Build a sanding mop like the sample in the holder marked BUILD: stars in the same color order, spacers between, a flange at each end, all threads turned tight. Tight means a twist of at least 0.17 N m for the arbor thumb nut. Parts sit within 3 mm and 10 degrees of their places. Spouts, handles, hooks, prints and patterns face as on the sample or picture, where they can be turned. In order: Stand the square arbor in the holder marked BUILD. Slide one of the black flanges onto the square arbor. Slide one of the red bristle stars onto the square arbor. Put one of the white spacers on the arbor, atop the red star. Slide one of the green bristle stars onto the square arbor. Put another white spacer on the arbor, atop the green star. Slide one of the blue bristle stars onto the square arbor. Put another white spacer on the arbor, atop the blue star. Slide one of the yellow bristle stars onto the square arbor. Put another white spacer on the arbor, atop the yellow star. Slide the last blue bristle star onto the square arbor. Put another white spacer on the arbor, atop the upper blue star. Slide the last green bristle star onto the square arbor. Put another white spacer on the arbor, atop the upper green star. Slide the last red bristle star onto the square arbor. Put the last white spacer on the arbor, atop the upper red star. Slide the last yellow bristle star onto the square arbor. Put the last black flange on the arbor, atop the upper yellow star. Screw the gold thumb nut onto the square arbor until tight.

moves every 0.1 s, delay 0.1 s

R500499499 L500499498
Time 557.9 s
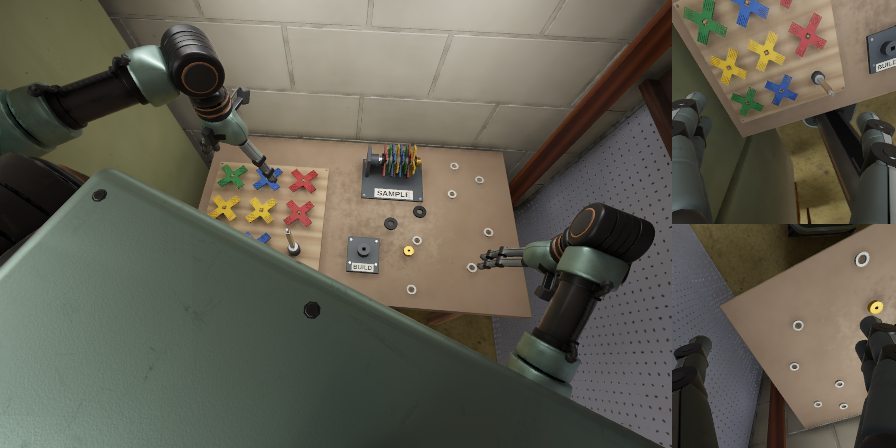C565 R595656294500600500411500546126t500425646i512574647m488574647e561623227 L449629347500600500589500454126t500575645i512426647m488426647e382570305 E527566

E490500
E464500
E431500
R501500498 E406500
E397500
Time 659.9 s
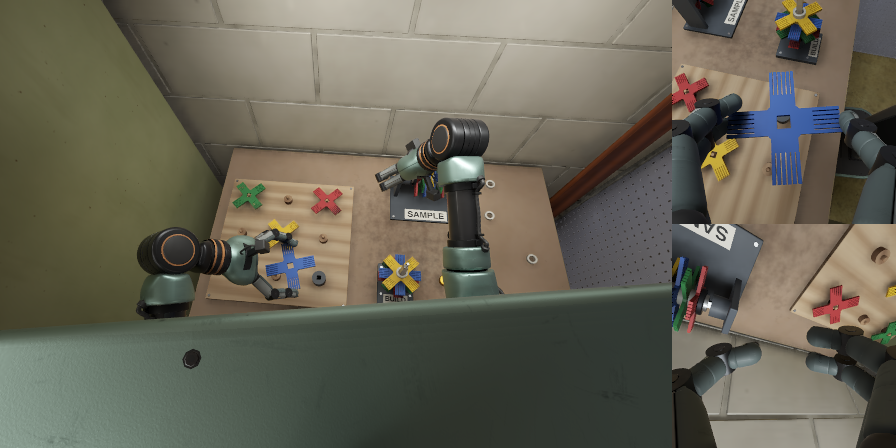C565 R534653353473592528413489452035t500473629i512526631m488525630e554623261 L475649298567573514513507401091t500558646i512456647m488444646e442620212 E496566

L500500499
hold
hold
hold
B501497497
B503487487
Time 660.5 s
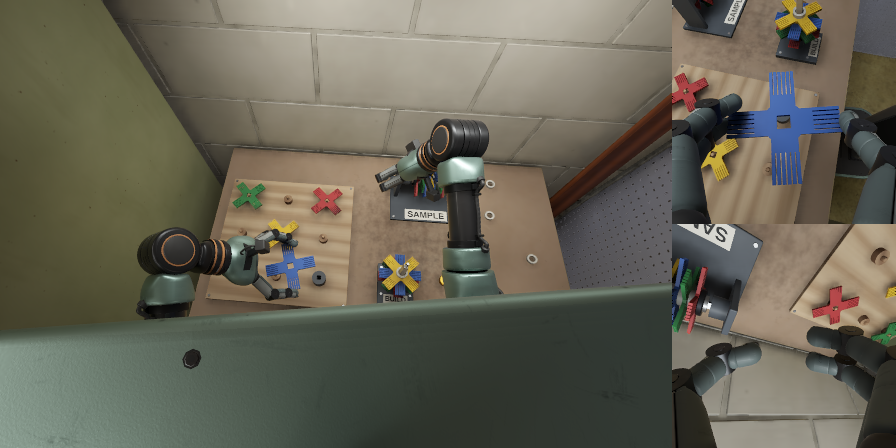C565 R534653353473592528413489452035t500473629i512526631m488525630e554623261 L475650298567573514513507401091t500558646i512456647m488444646e441620212 E496566

B506472473
B508458460
B510448452
B511443447
B511441445
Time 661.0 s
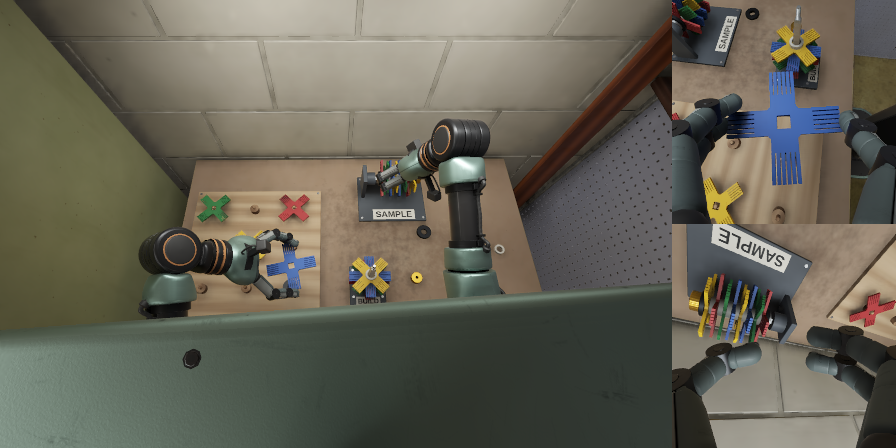C565 R535653353473592528413489452035t500473629i512526631m488525630e557623261 L476650298567573514513507401091t500558646i512456647m488444646e444620212 E496566

L498499497 B510447449
B508455456
B506466467
B504480480
R496498499
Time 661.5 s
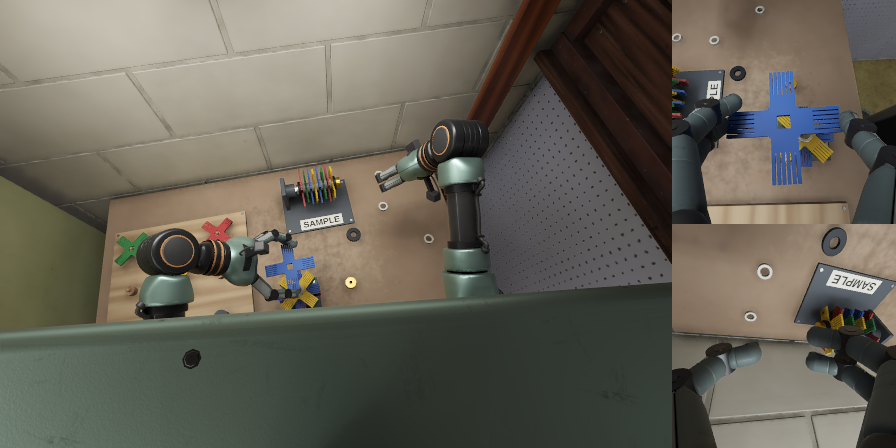C566 R533653352473592528413489452035t500473629i512526631m488525630e553623260 L474650298566574514513507401091t500558646i512456647m488444646e439620211 E496566

hold
hold
hold
hold
hold
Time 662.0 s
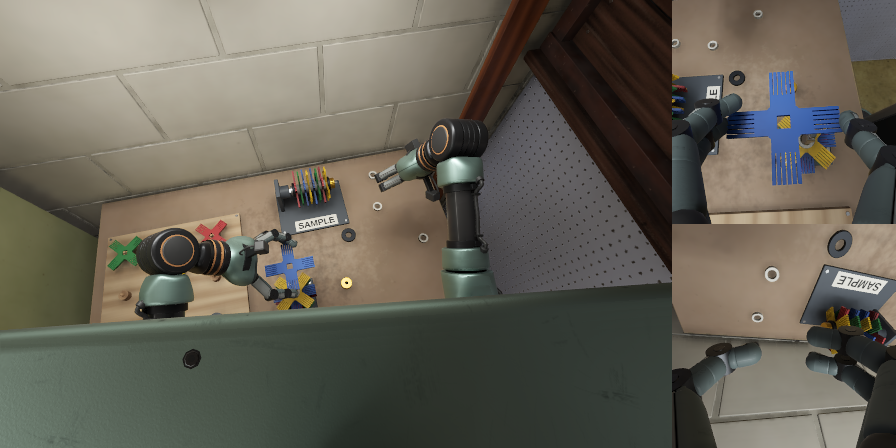C565 R534653353473592528413489452035t500473629i512526631m488525630e556623261 L475650298567573514513507401091t500558646i512456647m488444646e443620212 E496566

hold
hold
hold
hold
R499507500 L498501493
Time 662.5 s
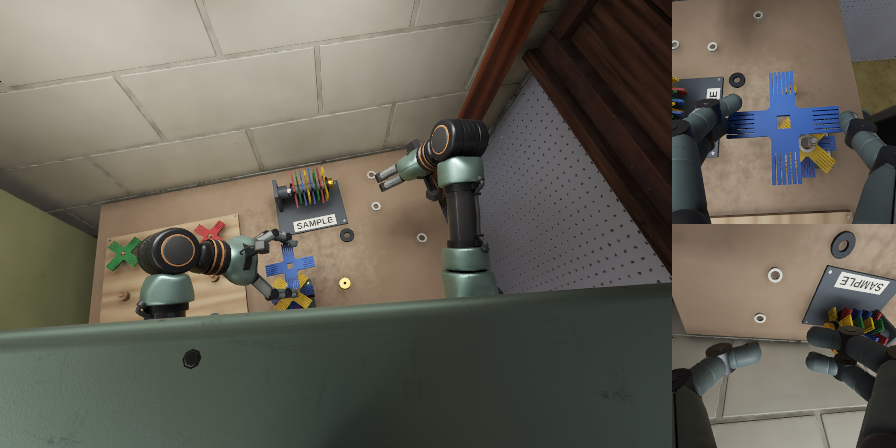C565 R534653353473592528413489452035t500473629i512526631m488525630e554623261 L475650298567573514513507401091t500558646i512456647m488444646e441620212 E496566

R498518502 L497504486500501500500
R496532505 L496509480
R493543506 L494513478
R492549507 L496516485
R493551508 L498518494500501500500
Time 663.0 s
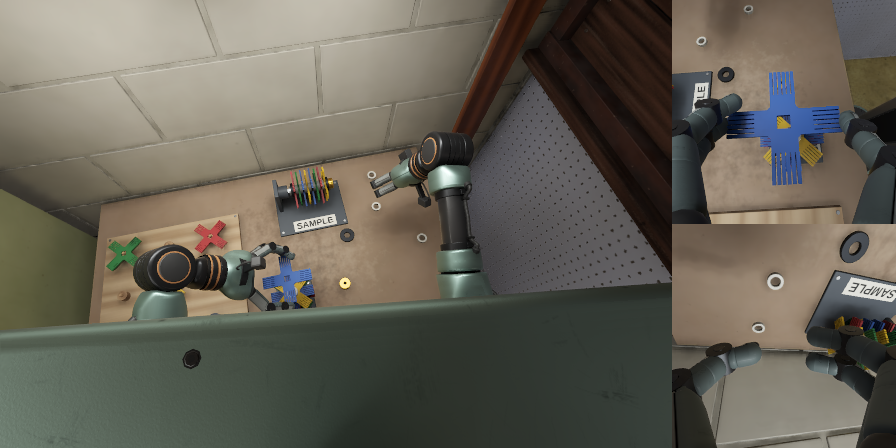C565 R531666355473592527413489452035t500473629i512526631m488525630e553623260 L472653291567573513512507401091t500558646i512456647m488444646e436617204 E496566

R494550509 L500518499
R494548508 L501519500
R495535506 L501522499
R497522503 L500526498
R498510500501499500500 L500524498
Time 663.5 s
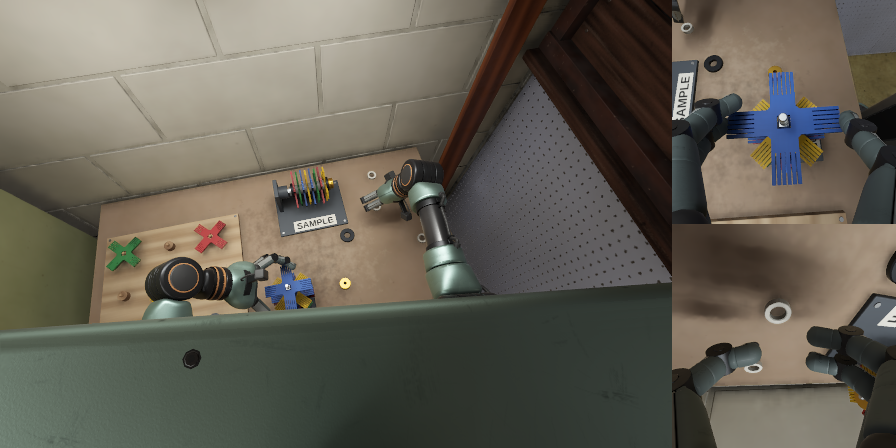C565 R528691359473592527413489452035t500473629i512526631m488525630e551621265 L472664290567573512511507401091t500558646i512456647m488444646e436616203 E496566

R499502499 L500517499
L500509499
hold
hold
hold
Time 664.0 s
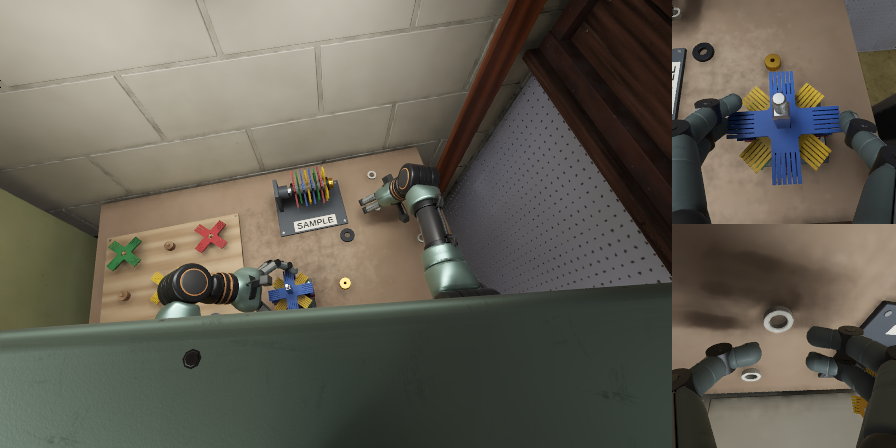C565 R528694360473592528414489451035t500473629i512526631m488525630e551621267 L472672290567573513511507401091t500558646i512456647m488444646e437617204 E496566

hold
hold
R501499500
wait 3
R501505499 L500500499t500496500m500507501
R501511499500501501500 L500501499t500499500m500500501
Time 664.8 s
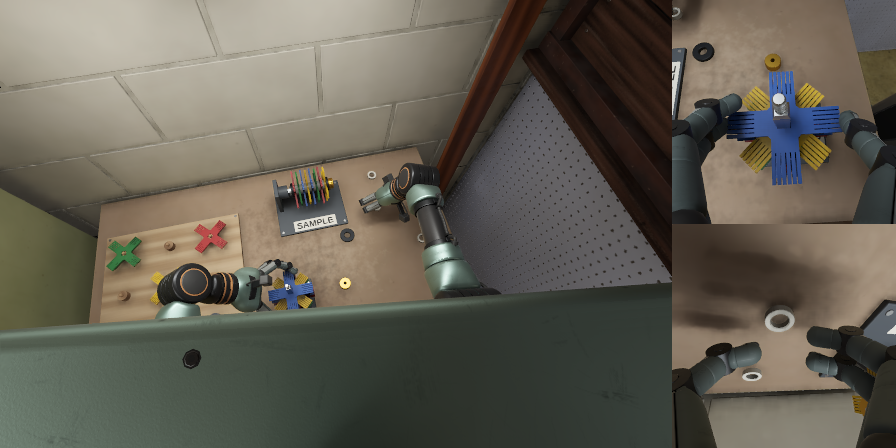C565 R528694360473592528414489451035t500473629i512526631m488525630e551621267 L472672290567573513511507401091t500558646i512456647m488444646e437617204 E496566

R502514500 Lt500501500i500498500m500498500
R502513500t500505500i500495499m500496500 L501499500t500503500i500497500m500497500
R501507499 L501490499t500504500i500495500m500497500
Ri500495499m500495500 L500479499500499500500t500507500i500487500m500493500
R500499498t500503500i500495500m500495500 L499465498500495500500t500507500i500482500m500492500
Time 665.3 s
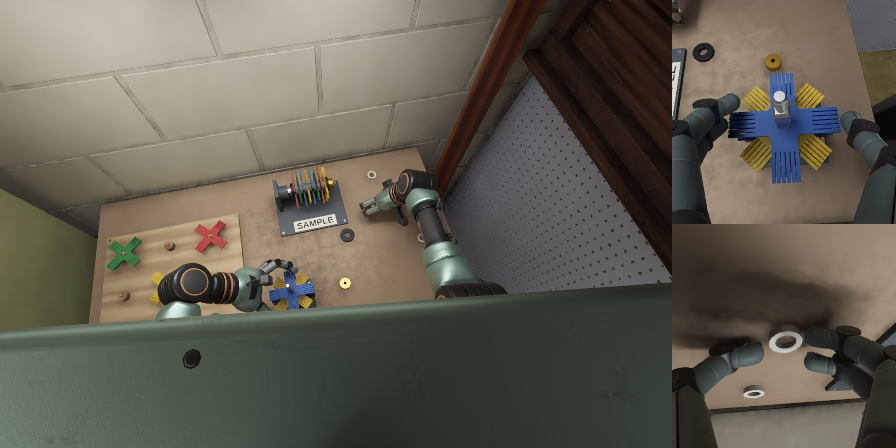C565 R528701360472592528413488452029t500477629i512523631m488523630e552620269 L472671290567573513511507401096t500561646i512453647m488441646e437617203 E496566

Ri500495500m500495500 L499454501500492500500t500504500m500496500
Rt500502500 L497454512500490500500
Rt500503500 L493463527500489499500t500499500i500497499
R500500500t500499500i500499500m500500501 L488479541500490499500
R500499500t500502499i500498499m500499500 L485492550500491500500
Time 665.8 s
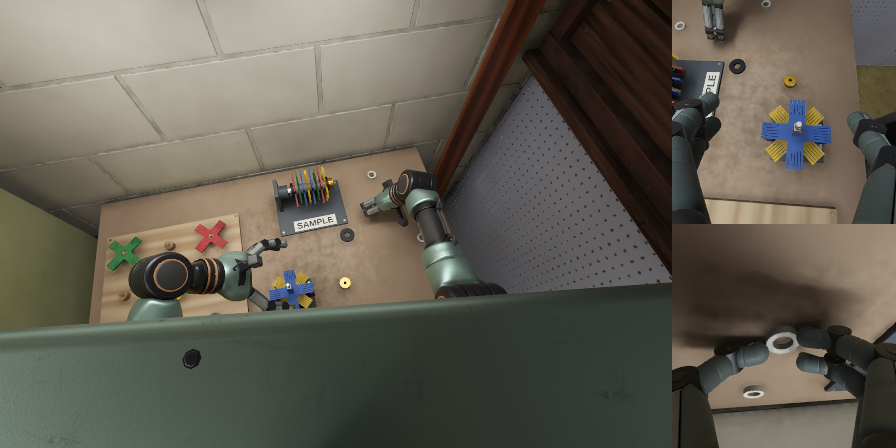C565 R528701360472592528413488452021t500479629i512518631m488517630e552621269 L471652294565573521523507403114t500566646i512436647m488435646e434617204 E496566

R500492500m500499499 L484498553501490500500
R500484497500499500500t500503499i500496499m500497499 L484499554501490500500
R501476488500496500500t500503499i500496499m500497499 L484499551500491500500
R503472476500492500500t500504498m500497499 L484499552501490500500
R504471467500488500500t500505498i500494498m500497499 L485499551501490501500
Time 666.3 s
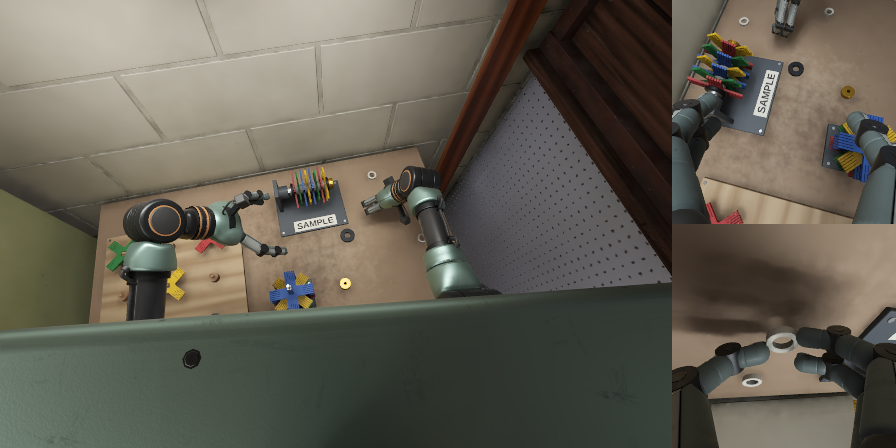C566 R528695358472592527414488450019t500480629i512517631m488515630e552622265 L462649324560573533542506409114t500566646i512435647m488435646e427623227 E496566

R504470460500486500500 L485499552500490501500
R505470457500485500500t500506498i500493497m500497500 L485499553500490500500
R505471457500484501500i500492497m500498500 L485499549501491500500
R504472458499484501500t500505498 L489499537501493501500
R504472458499485500500t500504498i500493497m500501500 L493499523500495501500
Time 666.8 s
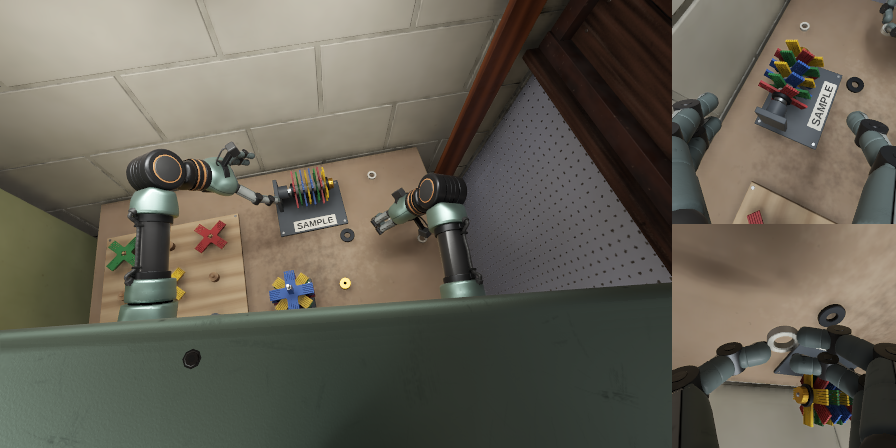C565 R531679338466592520430489430017t500481630i512518632m488511629e556624247 L453649353553573543557507418114t500566646i512435647m488435646e426622250 E496566

R504471457500485500500t500503499i500494498m500502501 L496499511
R504470456500484500500t500502499
R504471457500484500500t500501499i500495498m500502501 L500499498501500500500
R505471458499484500500
R504472459499485501500i500496498
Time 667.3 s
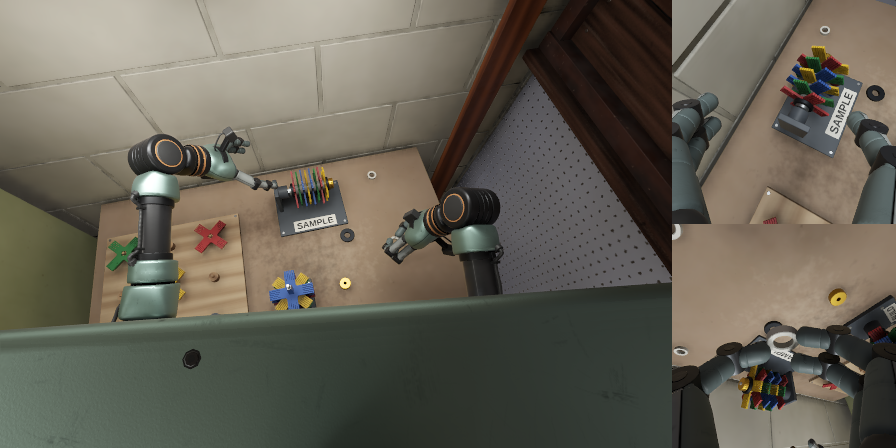C565 R533664315462592509452489413018t500481630i512517632m488513630e562623231 L451649359551573545560507421114t500566646i512435646m488435646e426621255 E496566

R504475463499486501500
R503481471500490500500
R502487481500493500500t500501499
R501494491m500501500
R500498497i500497499
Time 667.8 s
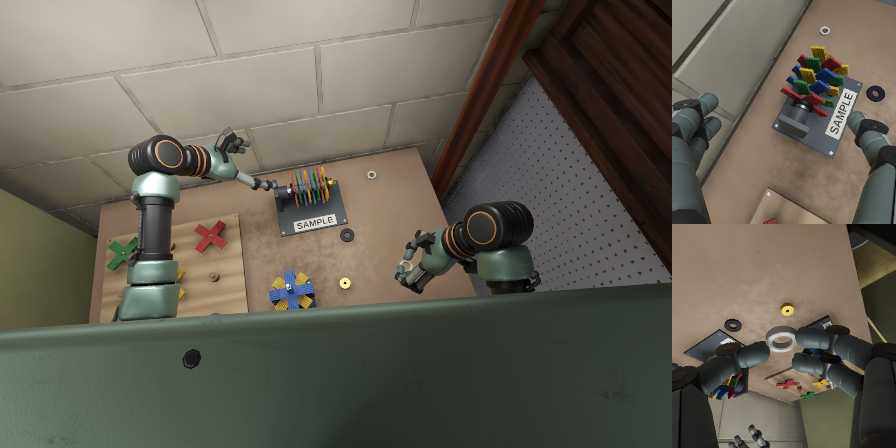C565 R534652298461592501472489405018t500480630i512517632m488514630e569620222 L451649359551573545560507421114t500566646i512435646m488435646e426621255 E496566

hold
Rt500502499
Rt500503499i500497498m500499500 B500501501
B499508508
Ri500496498 B497521521
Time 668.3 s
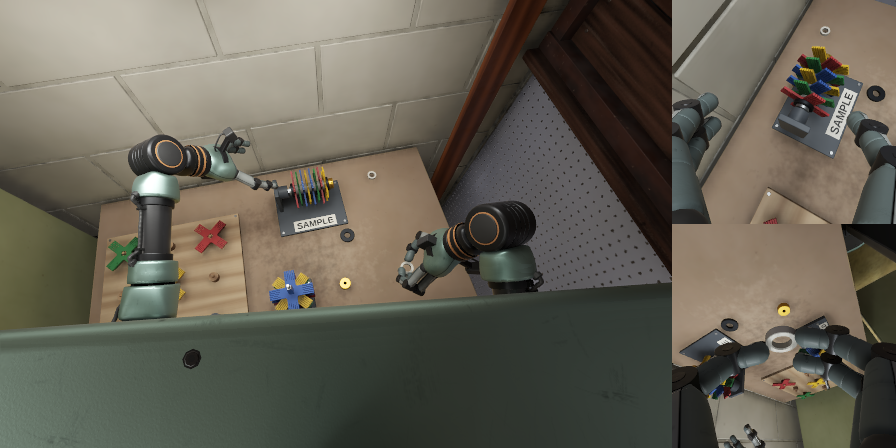C565 R534652297461592500473488404019t500480630i512517632m488514630e569620222 L451649359551573545560507421114t500566646i512435646m488435646e426621255 E496566

B494537535
B492549547
B490556554
Ri500496498 B490558555
Rt500502499m500501500 B490555553
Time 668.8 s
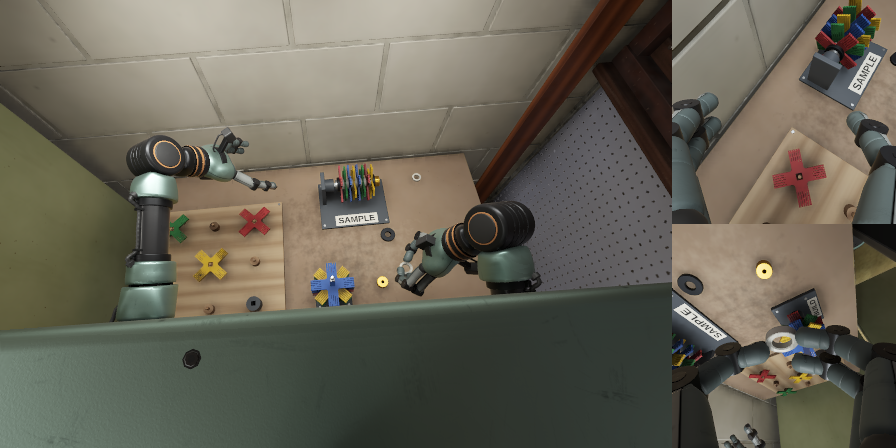C566 R533652297460592500473488404018t500480630i512517631m488513630e563620222 L450649359551573545560507421114t500566646i512435646m488435646e420621252 E496566

B492548547
B494536536
B496522523
Rt500503499m500499500
hold
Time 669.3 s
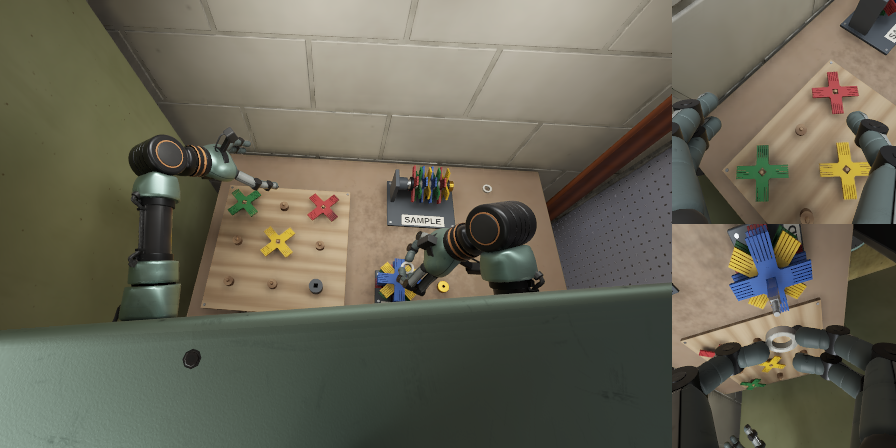C565 R536651297461592500473488405019t500480630i512517631m488514630e572620222 L453649360552573545560507420114t500566646i512435646m488435646e429621255 E496566

hold
hold
hold
Rt500502499
Ri500497499m500501501
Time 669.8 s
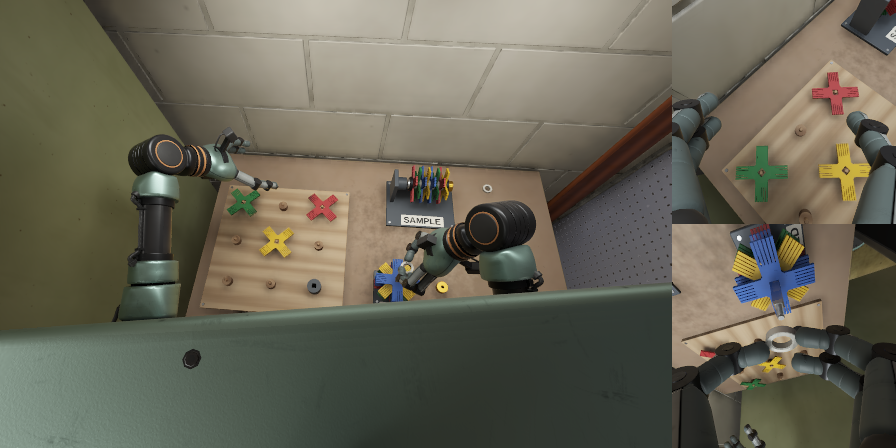C565 R534652297460592500473488405018t500480630i512517631m488513630e568620221 L451649359551573545560507421114t500566646i512435646m488435646e425621255 E496566

hold
hold
Rm500501500
R501501499 L499501499
R502507498502500500500 L495507499
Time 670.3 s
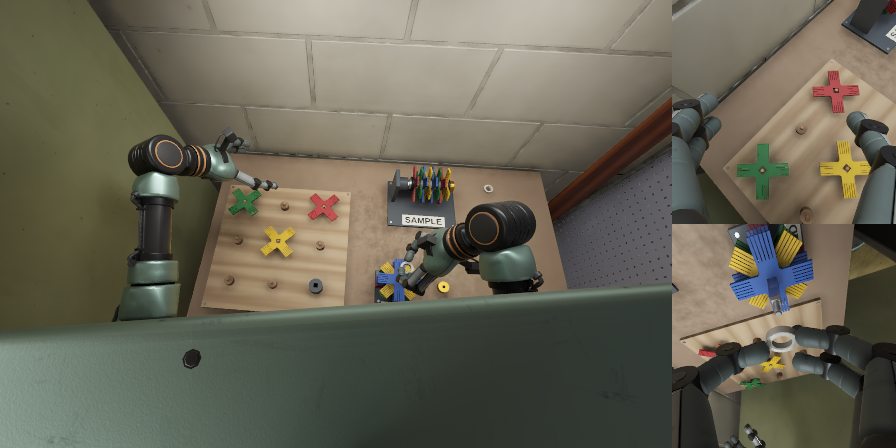C565 R534652297460592500473488405019t500480630i512517631m488514631e569620222 L451649359551573545560507421114t500566646i512435646m488435646e426621255 E496566

R503513497504501500500 L490517499
R502517498 L485529499
R502519499 L480540498500501500500
R501518500 L476546499
R500519499 L476546500
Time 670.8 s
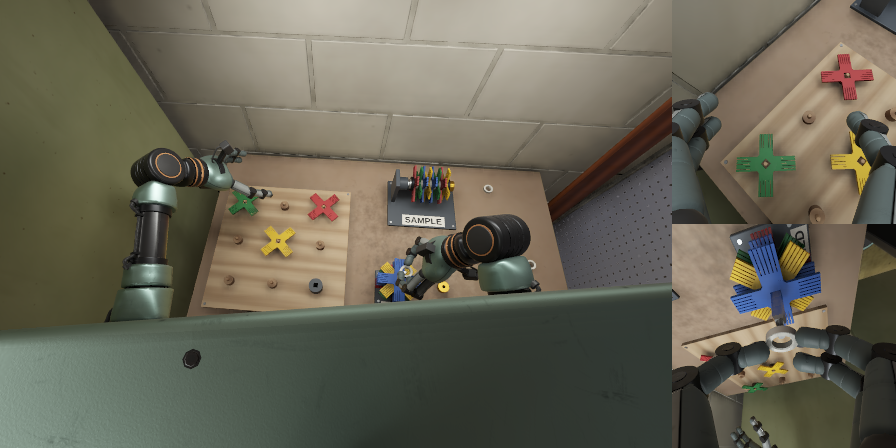C565 R535659297460592504472491404019t500480630i512517631m488515631e571618218 L445661360552573545560507420114t500566646i512435646m488435646e422621254 E496566

R499522499 L477544499
R500524499 L479540499
R500521499 L485529499
R500515499 L491517499500500501500
R500507499 L496507499
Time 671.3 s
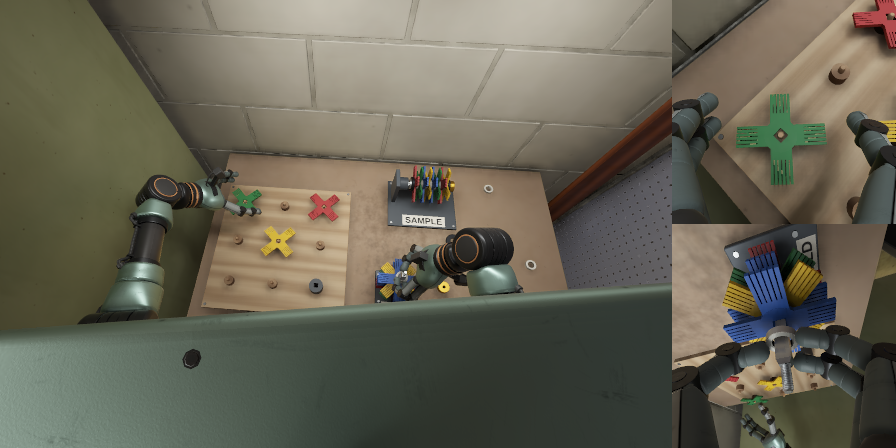C565 R536670297460592503472491404019t500480630i512517631m488515631e568618216 L435683359552573545559507420114t500566646i512435646m488435646e418618258 E496566

hold
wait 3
L501499499
hold
L501498499
hold
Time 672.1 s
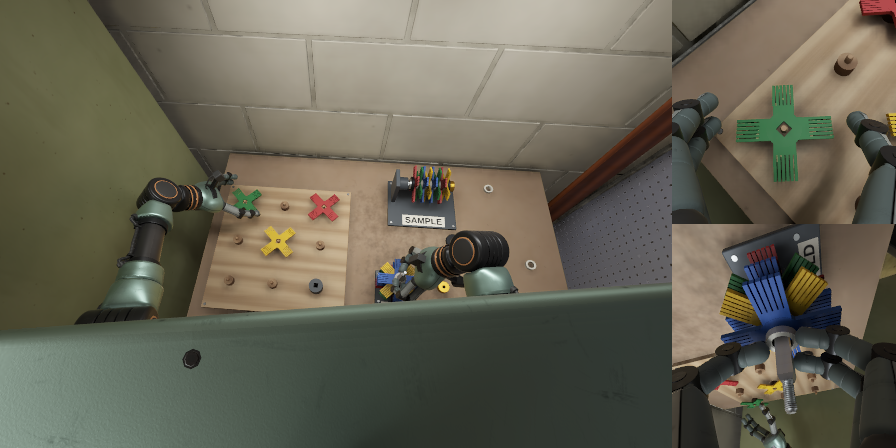C565 R535673297460592503472491404019t500480630i512517631m488515631e568618216 L433686359551573545559507420114t500566646i512435646m488435646e418618259 E496566

hold
R501500499 L500505499
R501501499t500501500i500499500 L499512499
R500501499t500499500i500501500 L499514499
R500499499t500498500i500502500m500502500 L499513499t500496500i500505500m500505500
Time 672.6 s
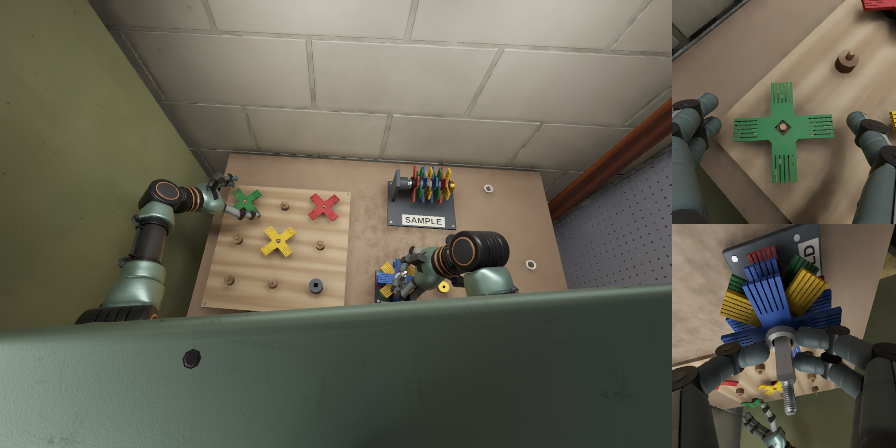C565 R535673297460592504472492404019t500480630i512517631m488515631e568618216 L433687359551573544559507420114t500566646i512435646m488435646e418618260 E496566

R500491499t500496500i500504500m500504500 L500508499t500488500i500512500m500513500
R500481499500501500500t500492500i500509500m500510500 Li500512500m500513500
R501466499500503500500t500495499i500507499m500509500 Lt500491500i500512500m500513500
R502454500500506500500 Lt500504500i500499500m500502500
R505455510499508500500 Lt500500501i500500501m500504501
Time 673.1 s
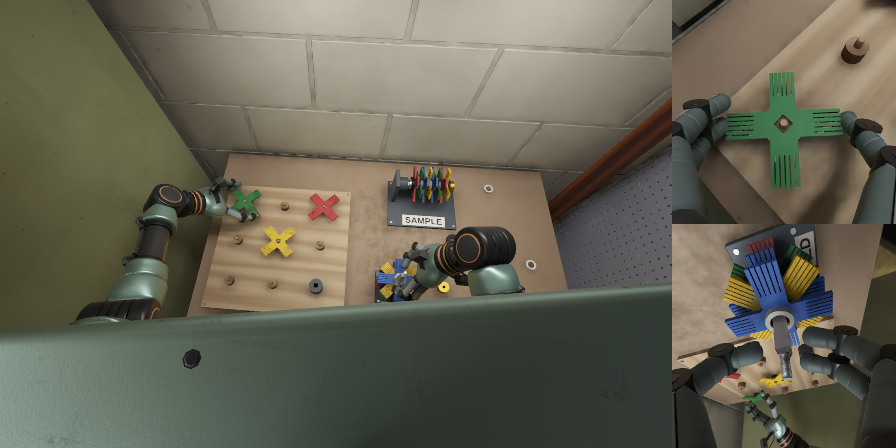C565 R535668297461592504471491405030t500475630i512522631m488520631e569618216 L433692359551573545559507420096t500558645i512446646m488443646e419618262 E496566

R510464522499509501500 Lt500495502i500501501m500506502
R517480536499509501500 Lt500492502i500504501
R521495544499508500500 Lt500489501i500508500m500510501
R523501548500508500500
R522502549500508500500 Lm500512500
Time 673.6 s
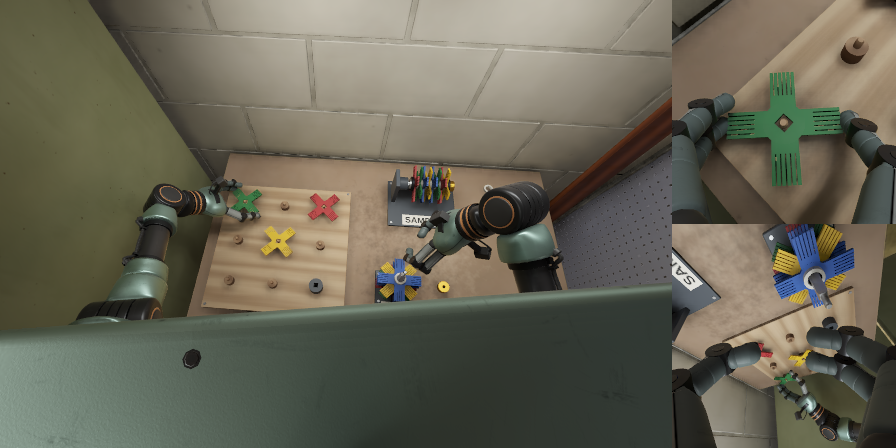C565 R541650309461592509457490410035t500473629i512525631m488525631e584619233 L433692359551573545559507420095t500558647i512449648m488443647e419618262 E496566

R522502548500508500500 Lt500492500m500513500
R522502548500508500500
R523503548500508500500
R521503545500507500500
R516502534500506500500
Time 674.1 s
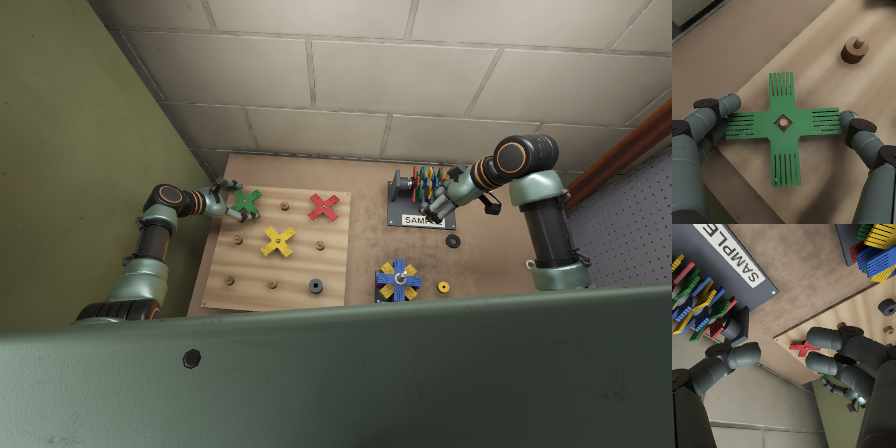C565 R554652338463592513443489419035t500473629i512525631m488525631e590617254 L433692359551573545559507420091t500557646i512455647m488443646e419618262 E496566

R510500521500504500500 L500497499
R505499509 L500492499
L501484498
L505475492
L511468484501498500500
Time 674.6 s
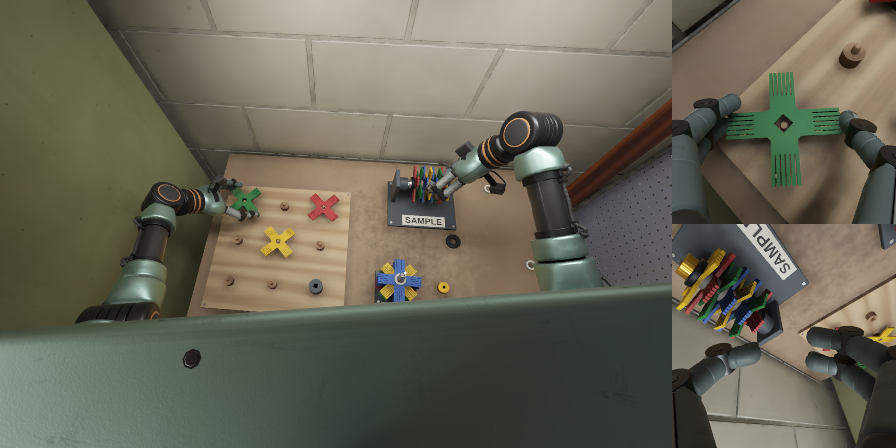C566 R559653349463592515438488422035t500473629i512525631m488525631e590615263 L433689359551573545559507420091t500557646i512455647m488444646e418618260 E496566

L518465477501497499500
L522465473500497499500
L524465472500496500500
L524464472500496500500
L523465472500497499500
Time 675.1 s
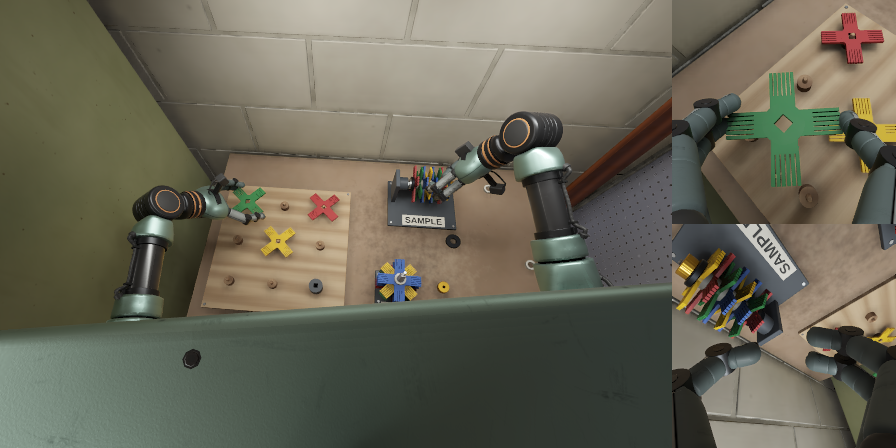C565 R559653349463592515438488422035t500473629i512525631m488525631e590615263 L442671348549573548564508423091t500557646i512455647m488444646e420622241 E496566

L523465472500497499500
L523466473500496500500
L521468475500497500500
L516476480500498499500
L510485487
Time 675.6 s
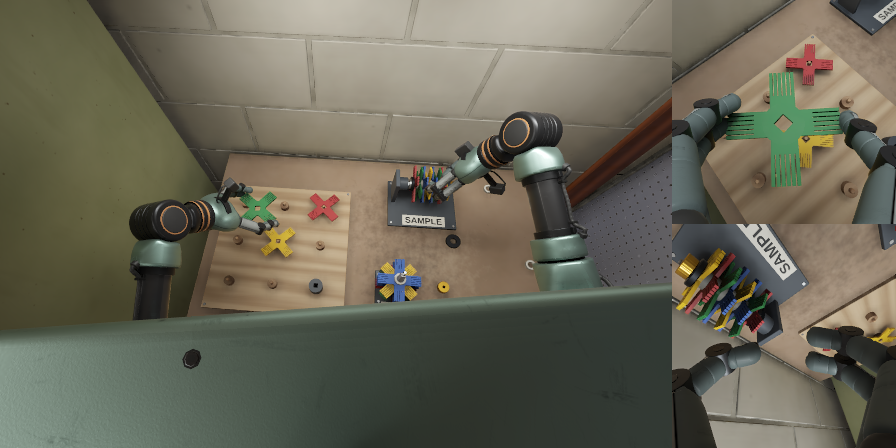C565 R559653349463592515438488422035t500473629i512525631m488525631e590615263 L454654334545573551569507428091t500557646i512455647m488444646e429623225 E496566

L504493494500499500500
hold
hold
hold
hold
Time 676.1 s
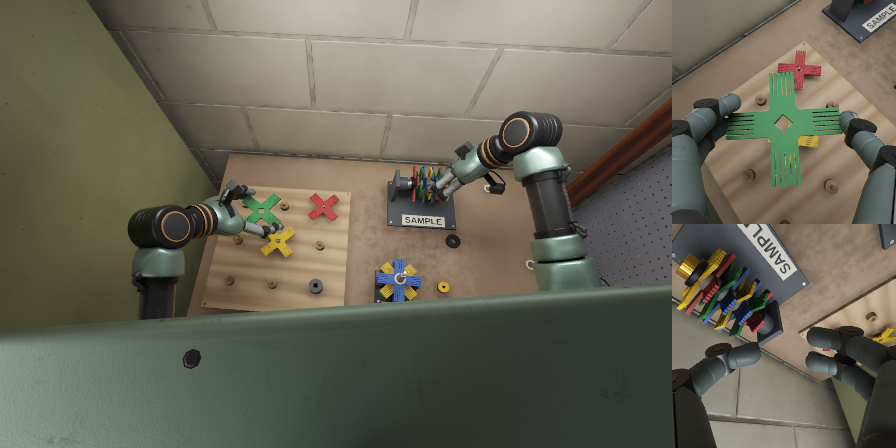C565 R559653349463592515438488422035t500473629i512525631m488525631e589615263 L456650330544573551570507429091t500557646i512455647m488444646e432622222 E496566

hold
hold
hold
L499499499
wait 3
B499498499
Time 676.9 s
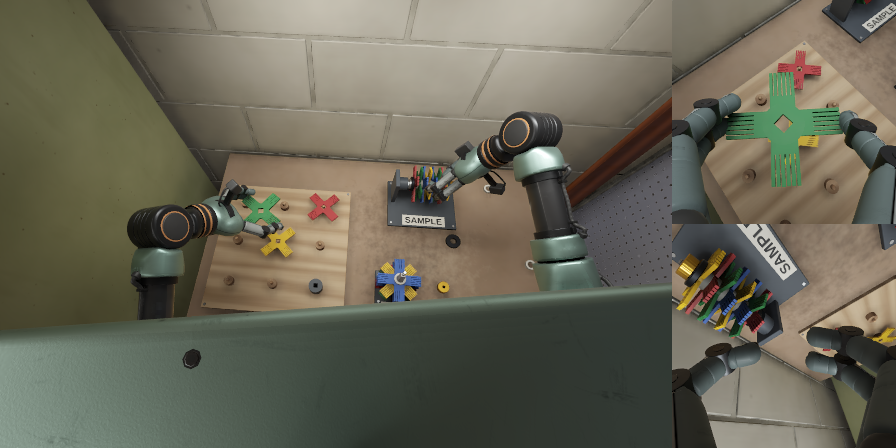C565 R559653349463592515438488422035t500473629i512525631m488525631e590615263 L456650330545573551570507429091t500557646i512455647m488444646e432622222 E496566

B495490496
B489478493
B484467489
B479458486
L506498497 B475450483
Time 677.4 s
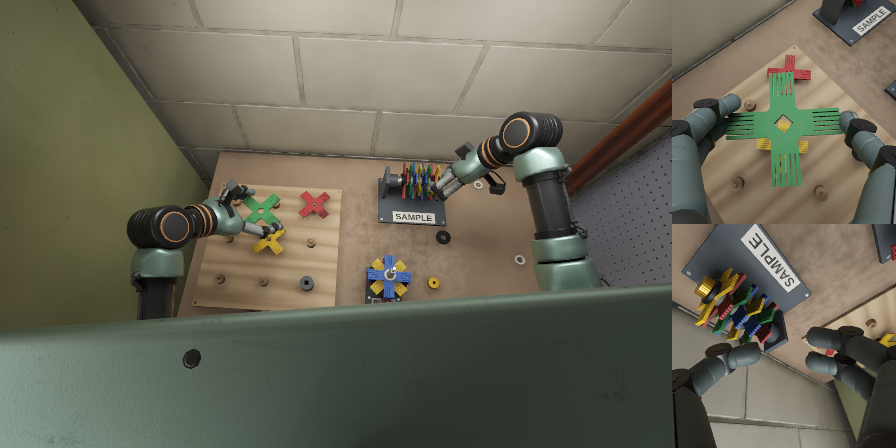C566 R560653349464592515438489422035t500473629i512525631m488525631e592615262 L457650330545573551570507429091t500557646i512455647m488444646e435622221 E496566

B472445481
B471443480
B471442480
B472444480
B474449481
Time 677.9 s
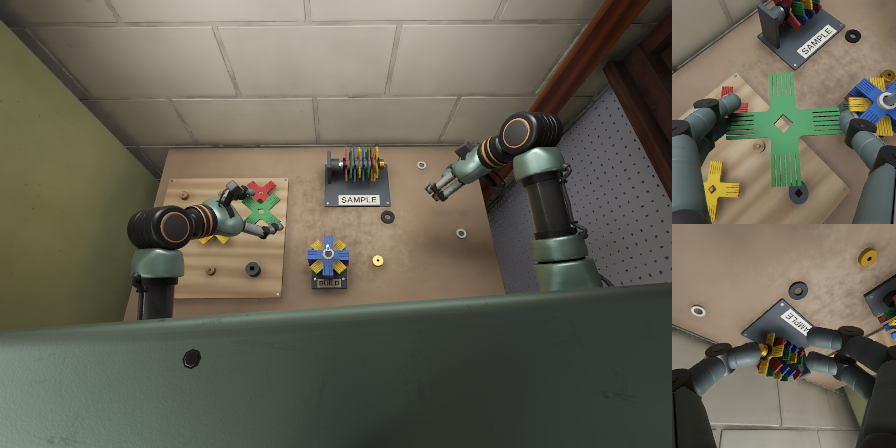C565 R559653349463592515438488422035t500473629i512525631m488525631e589615263 L456650330545573551570507429091t500557646i512455647m488444646e431622222 E496566

B477456484
B482463487
B486472491
B492484495
hold
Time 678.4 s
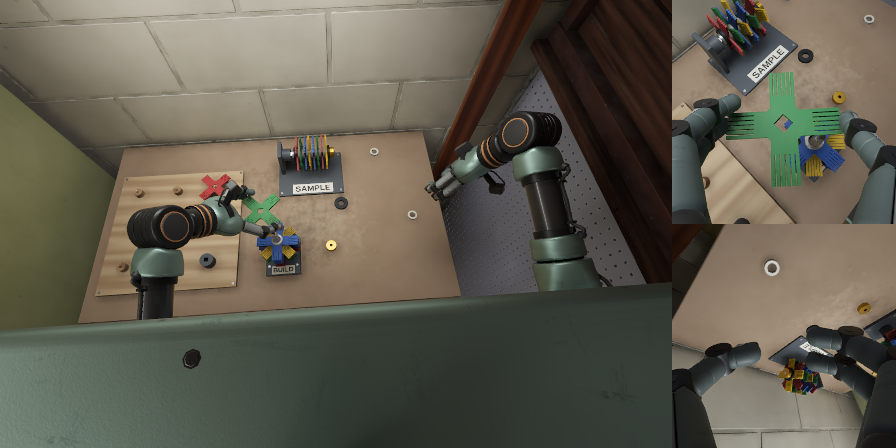C565 R558653350463592515438488422035t500473629i512525631m488525631e587616264 L455649331544573552570508429091t500557646i512455647m488444646e430622223 E496566

hold
L497500500
hold
hold
hold
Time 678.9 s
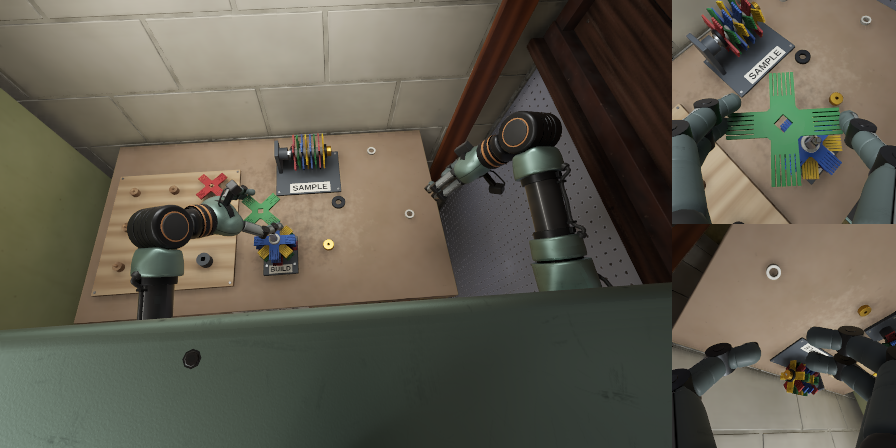C566 R559653349464592515438488422035t500473629i512525631m488525631e590615263 L456650330545573551570507429091t500557646i512455647m488444646e433622222 E496566

hold
hold
hold
hold
R498507500 L502502492500501500500
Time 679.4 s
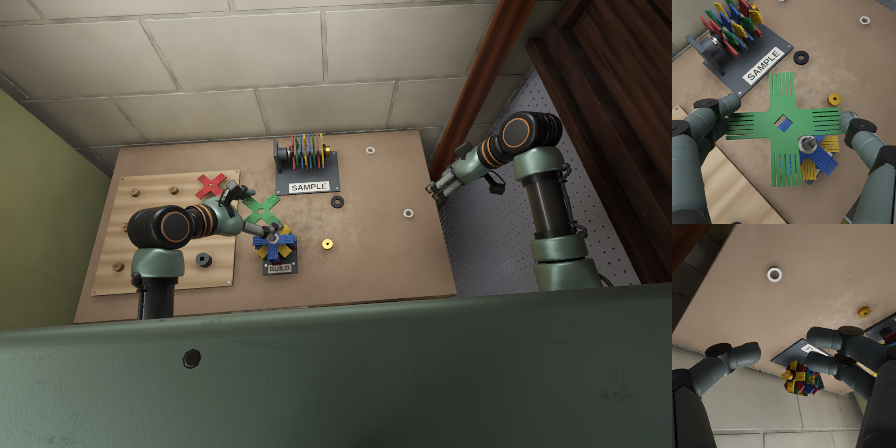C565 R559653349463592515438488422035t500473629i512525631m488525631e589615263 L456650330545573551570507429091t500557646i512455647m488444646e432622222 E496566

R497517500 L506506484
R494531501 L508511480500502500500
R491543503 L507516481500502500500
R489550505 L504519488
R489551506 L501520495
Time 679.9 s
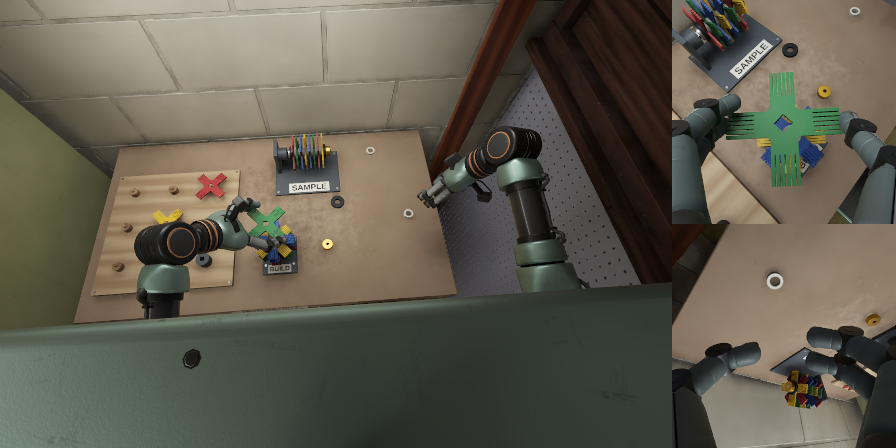C565 R556666351463592515438488422035t500473629i512525631m488525631e583618263 L459655323546573550568507427091t500557646i512455647m488444646e435621215 E496566

R490551505500501499500 L499521499
R491547504 L499522500
R493535503 L500521499
R495522502 L501518498
R498511500 L500511498
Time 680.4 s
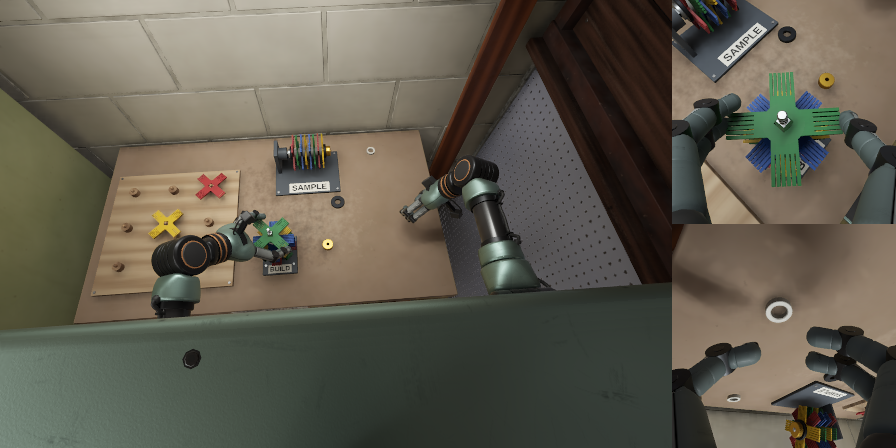C565 R552691353464592515438488423035t500473629i512525631m488525631e572620267 L460666322546573550568507427091t500557646i512455647m488444646e437621213 E496566

hold
R500499499
L500499499
R499500499 Lt500494501m500510501
R500505499 L500500499t500498500m500503500
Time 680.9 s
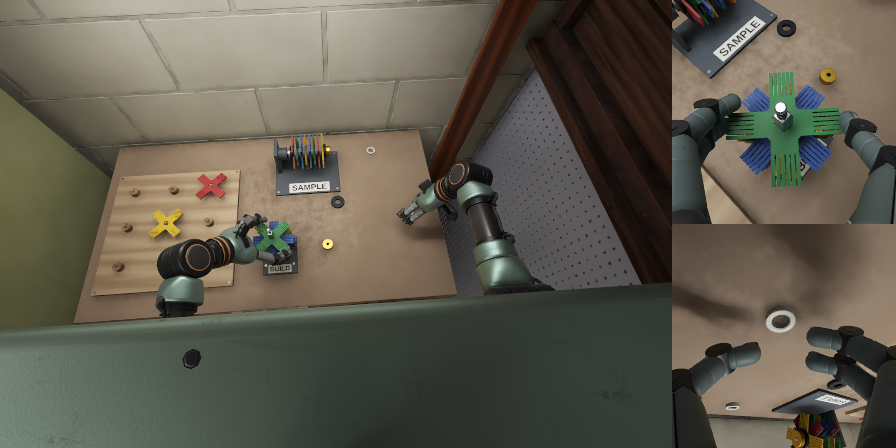C565 R551695354464592515438488423035t500473629i512525631m488525631e571620268 L460669322546573550568507427091t500557646i512455647m488444646e437621214 E496566

R501510499501500500500 L500501499t500501500i500499500m500499500
R501513499 Lt500502500i500497500m500498500
R500513499t500506500i500496500m500496500 L500498499t500503500i500496500m500497500
Ri500495500m500495500 L500491499t500504500i500495500m500496500
R500501498t500506500i500495500m500495500 L499483499501501499500t500508500i500483500m500491501
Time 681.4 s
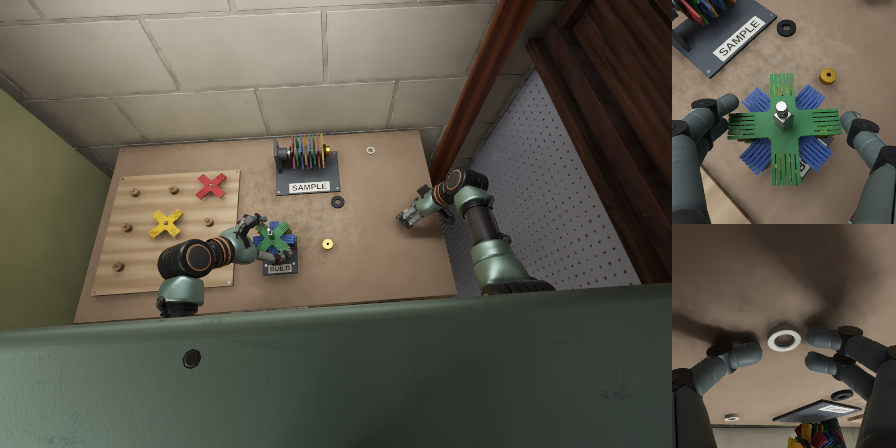C565 R551701354464592516438489422031t500475629i512524631m488524631e570619269 L460669322546573550568507427097t500560646i512452647m488441646e437621213 E496566

R500499499i500495500m500495500 L498470500505502496500t500506500m500494501
Ri500495500m500495500 L496460503508504493500t500503499m500498500
Rt500502500 L489465515509505491500i500495499
Rt500499500i500500501 L482477529509505490500t500499500
Rt500500499i500499499 L477486538509504490500
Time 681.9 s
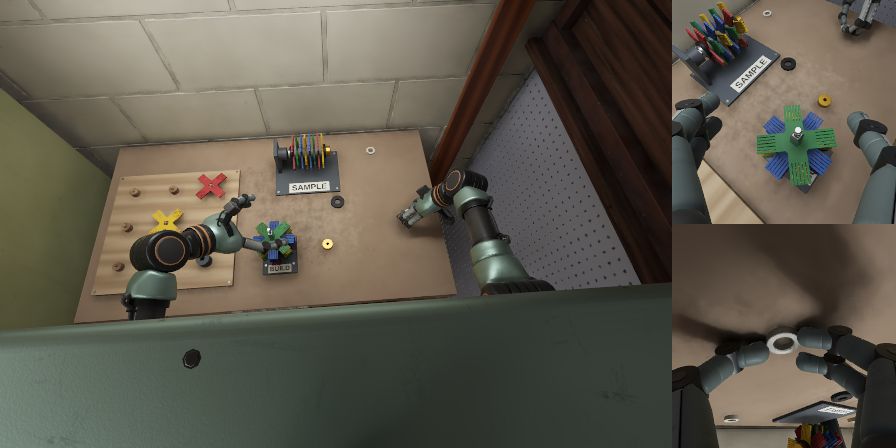C565 R551701354464592516438489423021t500480630i512518631m488517631e570619270 L458655325554564554565508425113t500566645i512436647m488435647e425620214 E496566

R500498500t500502498i500498499m500499499 L476490540509504490500
R500493499t500503498i500497498m500498498 L481493530507503493500
R500485497t500505498i500495498m500496498 L488495518505502495500
R499473490500498500500 L495496508
R496464484500495500500
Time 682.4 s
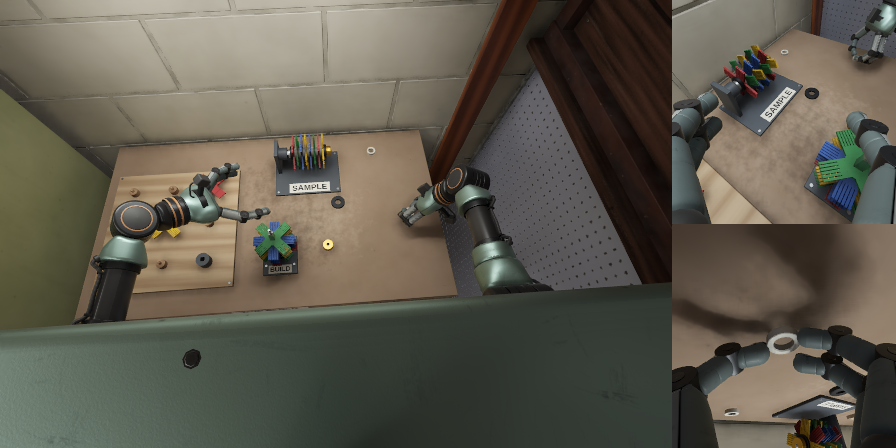C566 R551696353464592516438489422019t500480629i512518630m488514629e571620267 L447649343567547558561509421113t500566646i512435647m488436646e410618228 E496566

R493460479500492500500t500505498i500494498
R491459475500490500500i500493498m500498500
R491459473500490501500t500506498i500493497
R491460474500490501500
R490459474500489500500i500492497m500499500
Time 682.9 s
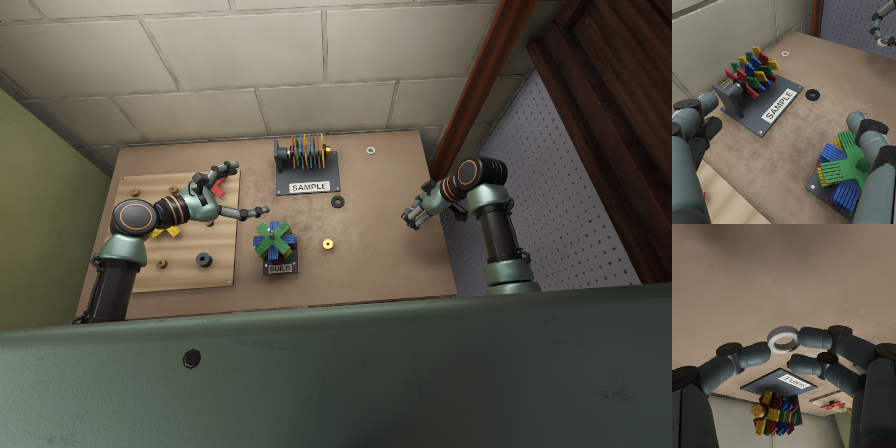C565 R547675341462592511450490414017t500481629i512519631m488511629e574622256 L447649343567547558561509422113t500566646i512435647m488436646e410618230 E496566

R490460474499490500500t500504498i500493497
R491460474499490501500t500503499i500494498m500501501
R492464476499491501500t500502499m500502501
R494472481500493500500i500495498
R496483488500495500500t500502499m500502501
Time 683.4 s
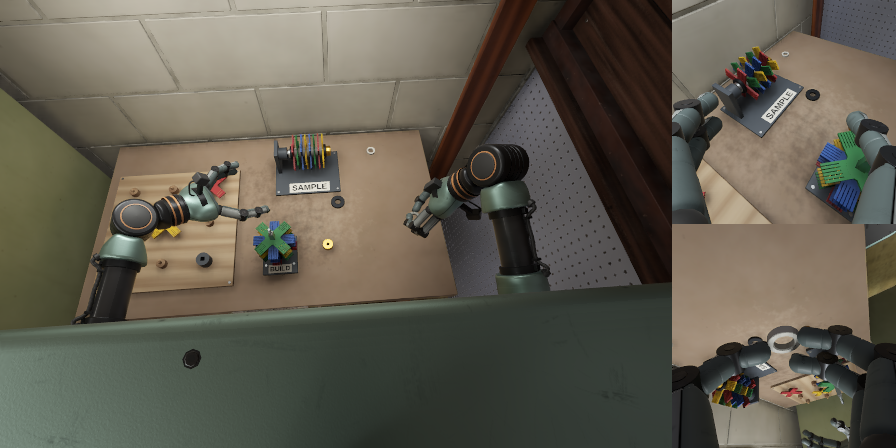C565 R542655328461592504466490406017t500481630i512518631m488512629e577622250 L447649343567547558561509422113t500566646i512435647m488436646e410618230 E496566

R498492494t500501499
hold
Ri500496499
Ri500497499m500501500
B500501501
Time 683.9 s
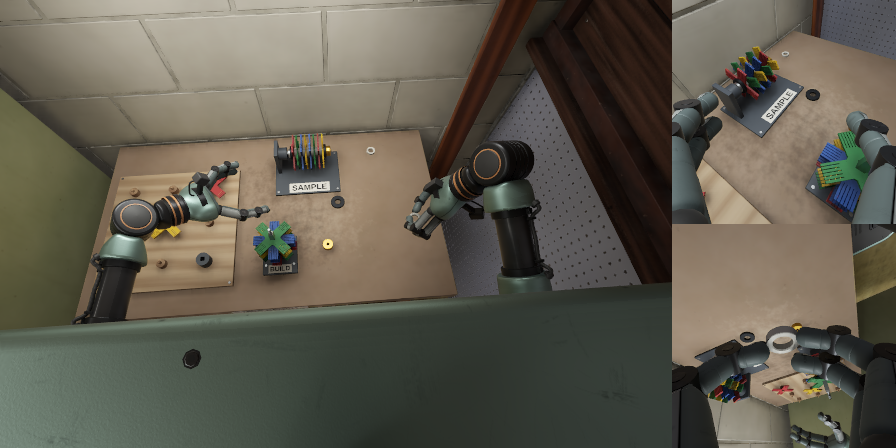C565 R541652326461592502469489405018t500480630i512518631m488513630e577622250 L447649343567547558561509422113t500566646i512435647m488436646e410618230 E496566

B500506508
R500499499t500503499 B499515523
Ri500496498m500499500 B498526539
B497535552
B497542562
